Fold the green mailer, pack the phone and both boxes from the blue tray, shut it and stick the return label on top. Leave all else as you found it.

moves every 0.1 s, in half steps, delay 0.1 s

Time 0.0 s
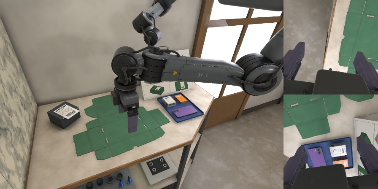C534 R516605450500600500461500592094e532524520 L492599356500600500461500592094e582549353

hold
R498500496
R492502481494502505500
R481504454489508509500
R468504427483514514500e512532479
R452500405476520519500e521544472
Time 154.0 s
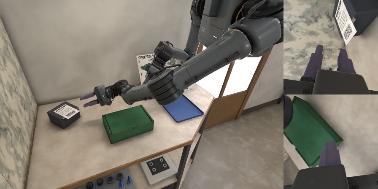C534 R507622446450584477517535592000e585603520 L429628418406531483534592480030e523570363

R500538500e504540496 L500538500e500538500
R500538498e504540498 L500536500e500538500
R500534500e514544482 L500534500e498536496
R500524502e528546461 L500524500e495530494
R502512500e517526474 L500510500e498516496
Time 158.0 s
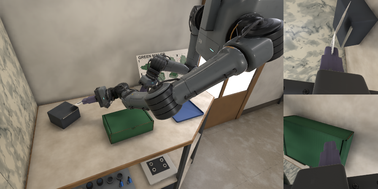C534 R501632437458589482568544559000e585617499 L434627419404528499528594479000e521573349

R488502479485532488500 L577504433504518504500
R490502483487532487500 L577506433505518506500
R493502491493520493500 L577506433505518506500e544496421
L578504435503516506500e565514415
L582506439505518506500e577518415
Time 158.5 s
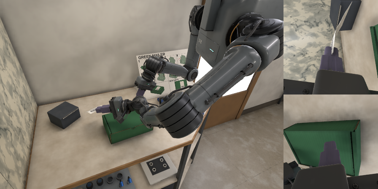C534 R499633434462591482582542538000e583618494 L455627401404525516521595479000e531570326

L587506448505518506500e576510423
L595508470505520506500e572512442
L600510495505520506500e566518459
R500500502 L601514521505520506500e560530477
L597514538505518506500e549538491
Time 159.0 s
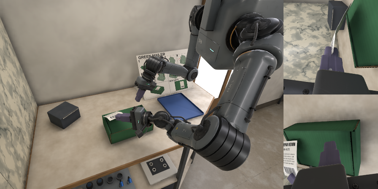C534 R499633434462591482582542539000e583617494 L482629396408520535513597480000e550574311

L585512539504516504500e540536500
L570508535504512504500e538530500
L540504520502508504500e526518501
Le510506499
hold
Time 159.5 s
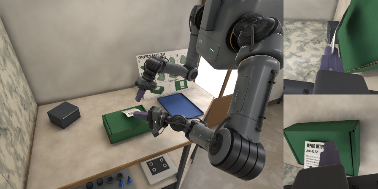C534 R499633434462591482582542539000e583617494 L497631403411516544509598481000e558581311

L498500500
hold
hold
hold
L500502502
hold
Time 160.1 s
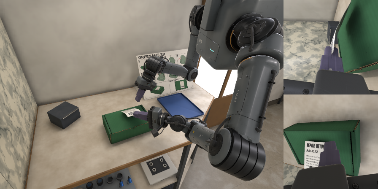C534 R499633434462591482582542539000e583617494 L496631404411516544508598481000e558581311

hold
hold
R476502480 L498516500
R454506461 L498532500
R438506450 L496536500
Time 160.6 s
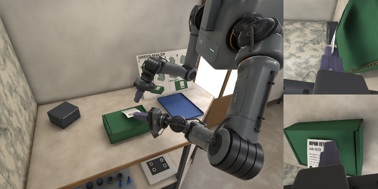C534 R494634430462591482582542539000e577617492 L496635404412516544508598481000e558583313

R440514450 L498534500
R460534466 L502528500
R484548486 L502522500500500498500
R498542498 L502516502
R500528502 L500510500
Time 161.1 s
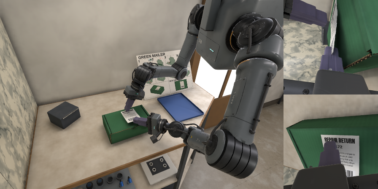C534 R485642422462591483582542539000e564615494 L496642404412517544509598481000e559586315

R500518500
R500514500 L498500500500500500513
R502514500 L500498500
L500496500
L500494500
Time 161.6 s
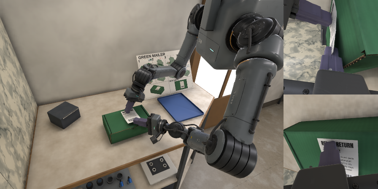C534 R485644422461590482582543538000e564615496 L496642404412516544509598481004e559586315

L500494498
L500500498
L502498496
L513496491
L527494485
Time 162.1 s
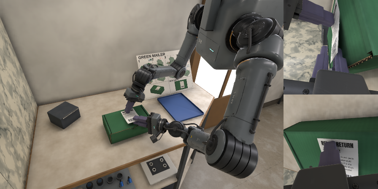C534 R485644422461590482582543538000e564615496 L497641403412516544509598481013e560585314

L540492480
R500510500 L541488473500500500517e537490474
R500502500 L516478460
R502492498 L484464447
R507484487 L463456438
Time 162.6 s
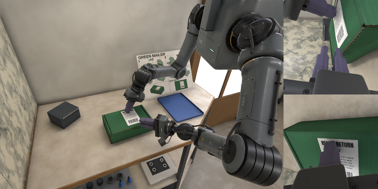C534 R485643422462591482582542539000e564615495 L502635394412517544509598481013e566579306

R511484475 L461454432
R513496470 L463456434
R511510475 L468462443
R509518487 L480478468
R504518496
